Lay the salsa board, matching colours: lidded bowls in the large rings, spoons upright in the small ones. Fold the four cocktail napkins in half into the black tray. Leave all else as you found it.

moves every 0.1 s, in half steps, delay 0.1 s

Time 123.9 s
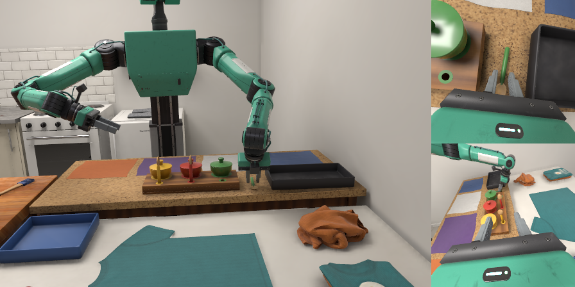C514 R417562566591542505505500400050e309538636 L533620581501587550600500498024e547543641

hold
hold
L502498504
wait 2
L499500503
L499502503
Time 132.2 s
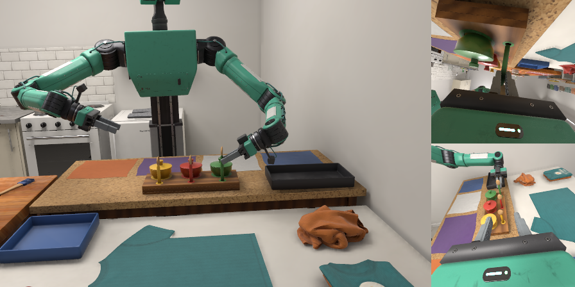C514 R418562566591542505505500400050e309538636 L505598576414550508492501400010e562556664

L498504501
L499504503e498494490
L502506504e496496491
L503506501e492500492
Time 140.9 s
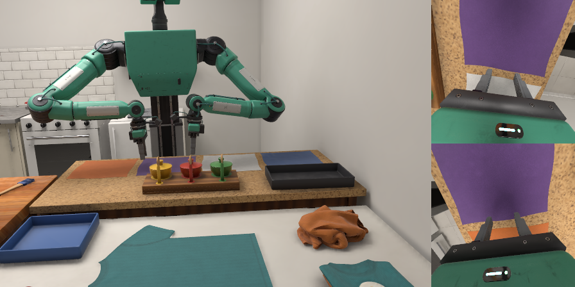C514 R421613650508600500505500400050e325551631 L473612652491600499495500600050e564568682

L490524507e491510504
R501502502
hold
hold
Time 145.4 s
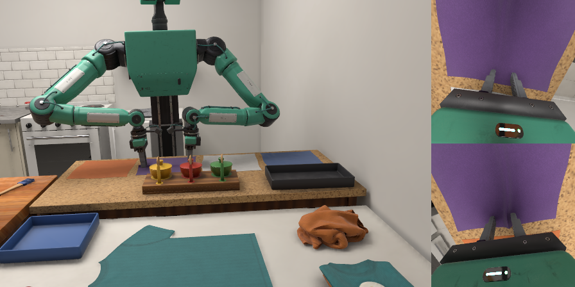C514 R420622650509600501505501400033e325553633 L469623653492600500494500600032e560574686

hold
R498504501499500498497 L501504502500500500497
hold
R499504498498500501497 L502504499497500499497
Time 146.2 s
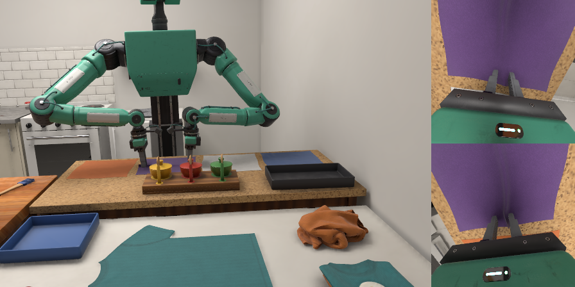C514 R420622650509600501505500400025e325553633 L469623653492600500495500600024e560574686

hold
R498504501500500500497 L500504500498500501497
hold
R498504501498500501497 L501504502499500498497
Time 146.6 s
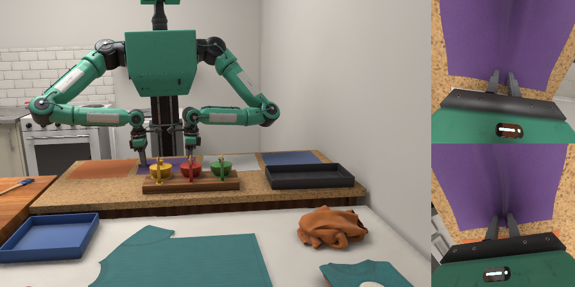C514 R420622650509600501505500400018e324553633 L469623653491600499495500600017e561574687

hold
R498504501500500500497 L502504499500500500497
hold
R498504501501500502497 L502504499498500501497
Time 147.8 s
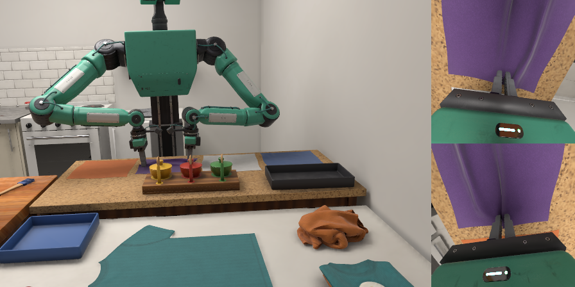C514 R420622650509600500505500400002e324553633 L469623653492600500495500600007e560574686

hold
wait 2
R498504505501500502496
hold
L501506502500500500496
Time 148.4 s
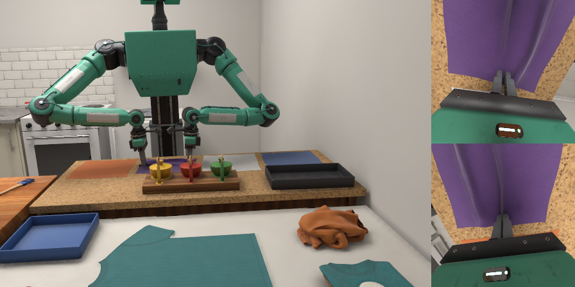C514 R420622650509600500505500400002e325553633 L469623653492600500495500600007e560574686

R499504503500500500508 L501504502500500500497
hold
hold
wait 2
R497504503501498502490
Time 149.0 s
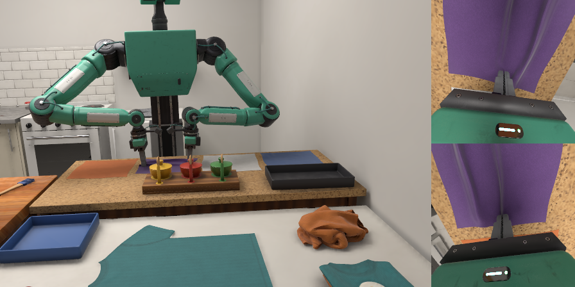C514 R420622650509600500505499400002e324553633 L469623653492600500495500600002e560574686

hold
R499500503 L503500501
R499496503 L503496501
R499490503 L503490501
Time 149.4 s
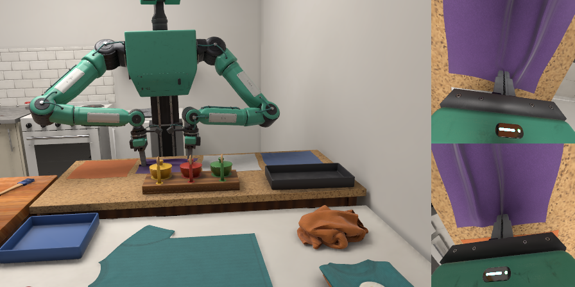C514 R420622650509600500506500400002e325553633 L469622653492600500495500600002e560574686

R499482503500500500500 L501482502
R499478503 L502478504
R499476503 L500476504
R498478501 L501478502
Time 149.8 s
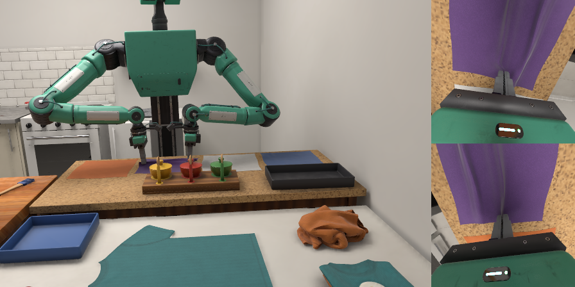C514 R420618650509600501506500400002e324552632 L469618653492600500495500600002e560573686

R498480501 L500480500
L501488502
R499494503
hold
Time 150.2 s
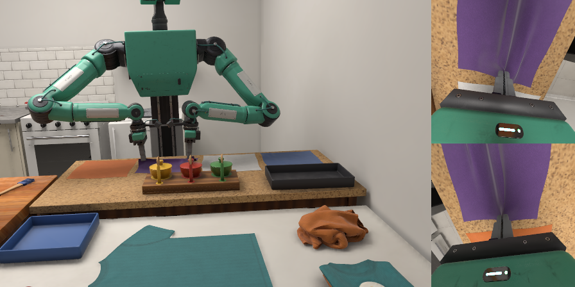C514 R420615650509600500506500400002e324551632 L469616653492600500495500600002e560573685

hold
hold
R500502496 L501500497
R500504491 L500502491
R500504485 L502504486
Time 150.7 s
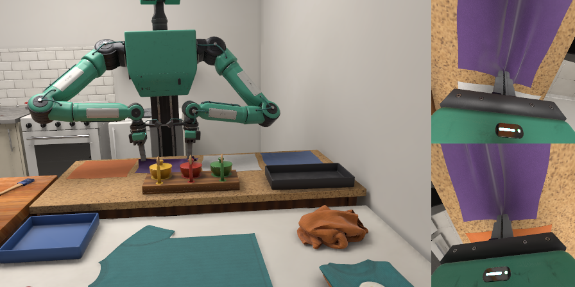C514 R420615649509600500506500400002e324551632 L469616652492600500495500600002e560573684

R501506482 L502506484
R500508480 L501506482
R500510480 L501508482
R501510482 L502512484
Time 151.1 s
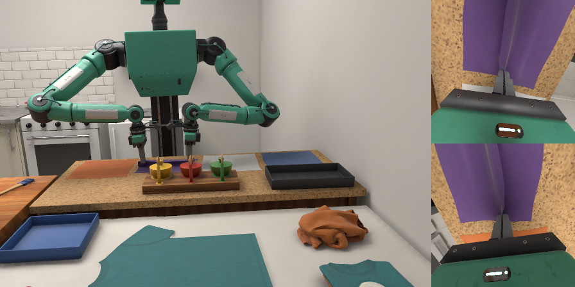C514 R420617645509600501506500400002e324550631 L470618648492600500495500600002e559573683

R501512487 L502514486e501496493
R501514488 L501512488e501496493
R500514489 L500512491e500498496
R500510491 L499510494
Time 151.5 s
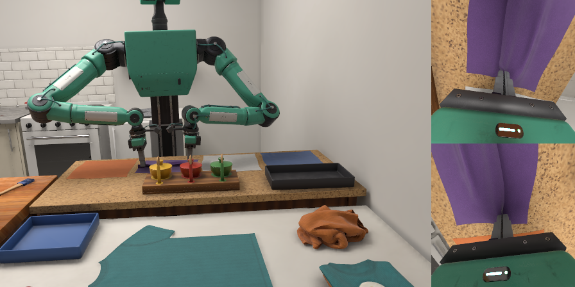C514 R421620642509600501506500400002e324550631 L470621646492600500495500600002e559573682

R500508496 L500506496
L499504498
L500502500
hold
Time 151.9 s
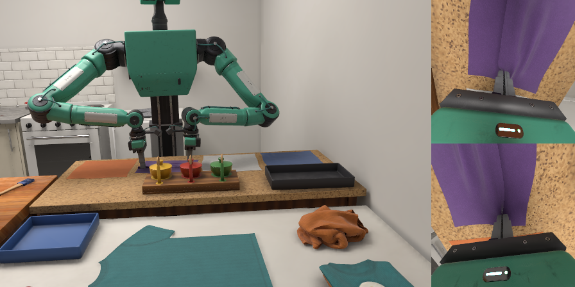C514 R421621641509600501506500400002e325551631 L470622645492600500495500600002e559573682

hold
hold
R498500501500500500520 L501500502500500500520
hold
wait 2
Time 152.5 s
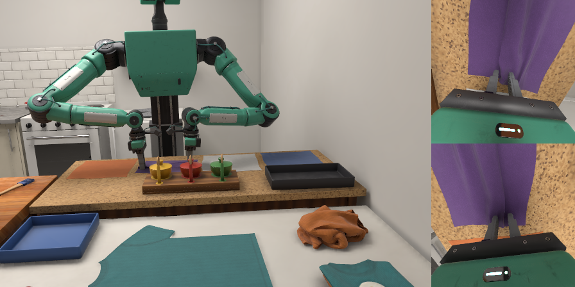C514 R421621641509600501506500400022e324551631 L470622645492600500495500600022e559573682

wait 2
R501494502 L501492502
R501486502 L500482500
R501476497500502500500 L499474494
R500470491 L499470483500502500500
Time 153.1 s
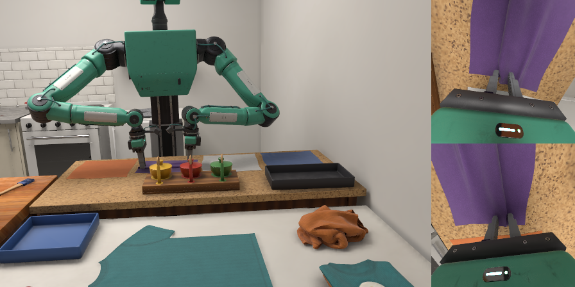C514 R421619641509600501505500400022e324550631 L470619644492600500495500600022e559572681

R499474483500504500500 L500476470500504500500
R498484475500506500500 L498486457498506501500
R495494469500508500500 L498498455500508500500
R495498465500508500500 L499502452500508500500
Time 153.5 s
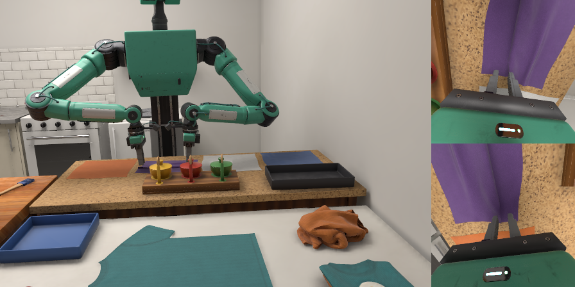C514 R420615635509600501501500400022e323547630 L470616636492600500499500600022e557571676

R496500467500508500500 L500500454500508500500e492488471
R495502469498508501500 L499500459498506501500e494488472
R496500476498508501500 L500500465498506501500
R498500481e498490495 L500500476
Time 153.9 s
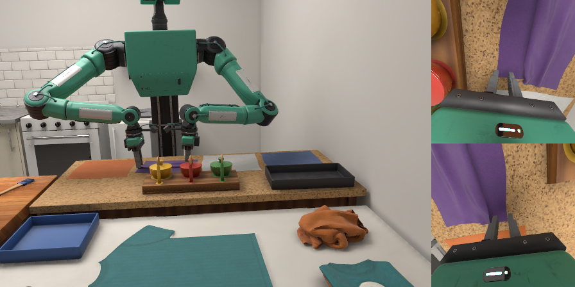C514 R419616629508600500496500400022e323546629 L469617627491600500504500600022e555569671

R500498489499504498500 L500498485500502500500
hold
R499500503500500500500
hold
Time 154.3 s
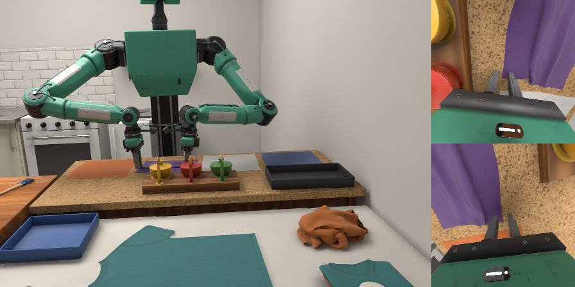C514 R419616627509600499494500400022e322545629 L469617624491600500505500600022e555568669

hold
R503506503 L499506503
R506512504503500501500 L495514504503498501500
R507516506504500500500 L493518505504498500500
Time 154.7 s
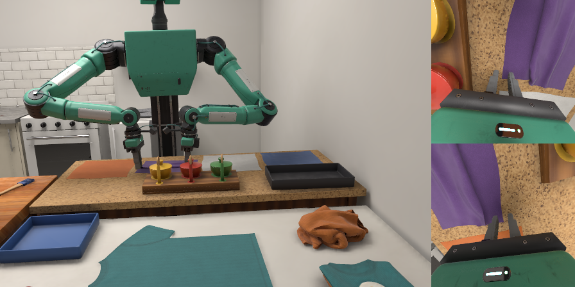C514 R420617627509600500494501400022e323546629 L469618625491600501504499600022e554569670

R504516505 L493518503
R502516505503498501500 L496514502502500499500
R502512504 L499510503
R501506502500500500500 L501506502
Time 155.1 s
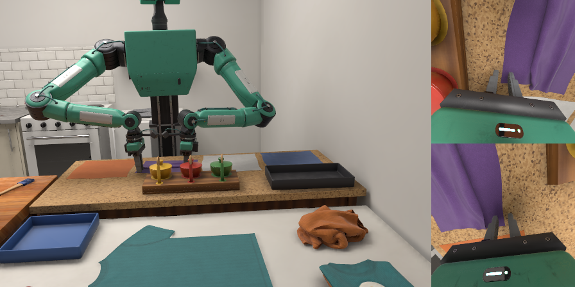C514 R420621628508600503495503400022e324547629 L468622625491600503504497600022e553570670

hold
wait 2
R501500502
R501502502 L499502503
R501504502 L499504503
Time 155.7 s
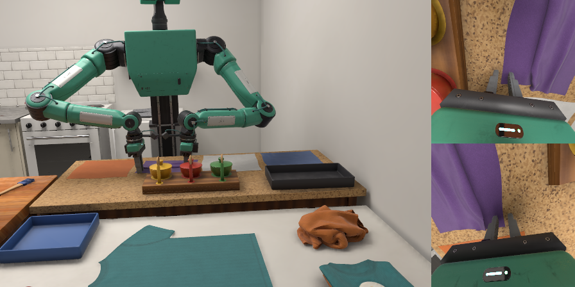C514 R420621628508600502495503400022e324548629 L468622625491600503504498600022e553570670

R501504502 L499506503
R502504504 L501506502
R502506504 L501506502
hold
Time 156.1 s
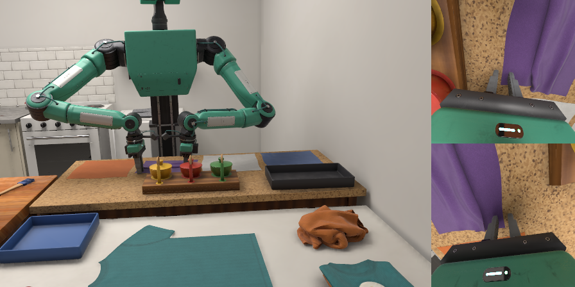C514 R420622628508600502495503400021e325548629 L468623625492600503504498600022e552571670

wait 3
R502504504
hold
hold
R502504504499500498497 L501506502500500500497
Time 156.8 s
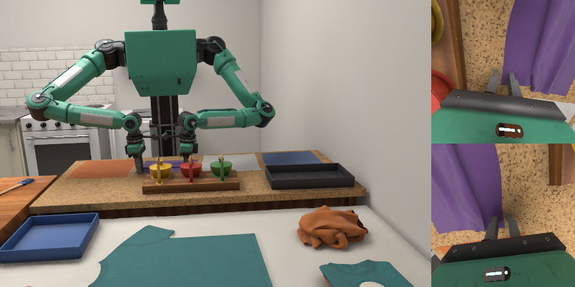C514 R420622628508600502495503400021e325548629 L468623625492600503504497600022e552571670

L501504502
R501504502500500500497 L500504500498500501497
hold
R502504499500500500497 L500504500498500501497
